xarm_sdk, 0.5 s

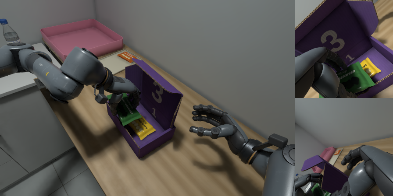R 588 -205 182, -44 88 -16, 89 43 -13, 67, tips 17 5 124, 27 88 125, 6 89 125, -16 89 121. L 496 10 125, 0 0 -100, -99 16 0, 62, tips 18 -6 124, 27 -80 125, 6 -89 125, -16 -89 121. Base. Camera 258 -290 551, 54 46 -70, 70 -71 8
right.set_servo_cartesian([588.3, -204.6, 181.9, -139.1, -78.1, 75.2])
right.set_gripper_position(595)
right.move_thumb(16.6, 4.9, 123.7)
right.move_index(27.4, 88.4, 124.6)
right.move_middle(5.6, 88.7, 124.7)
right.move_ring(-16.3, 88.9, 121.3)
left.set_servo_cartesian([496.4, 10.1, 125.0, 179.7, -0.1, -99.5])
left.set_gripper_position(549)
left.move_thumb(17.6, -6.0, 123.8)
left.move_index(26.6, -80.3, 124.9)
left.move_middle(5.6, -88.8, 125.1)
left.move_ring(-16.4, -89.4, 120.9)
base.move(0.0, 0.0, 0.0)

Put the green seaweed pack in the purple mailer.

right.set_servo_cartesian([588.4, -204.1, 182.0, -139.6, -78.1, 75.7])
right.set_gripper_position(594)
right.move_thumb(16.7, 4.6, 123.7)
right.move_index(27.1, 88.2, 124.6)
right.move_middle(5.6, 88.8, 124.7)
right.move_ring(-16.1, 89.1, 121.3)
left.set_servo_cartesian([540.8, -21.6, 73.5, 179.7, -0.1, -99.5])
left.set_gripper_position(418)
left.move_thumb(16.8, -18.0, 123.7)
left.move_index(26.8, -79.1, 124.9)
left.move_middle(5.6, -81.5, 124.8)
left.move_ring(-16.3, -86.9, 120.9)
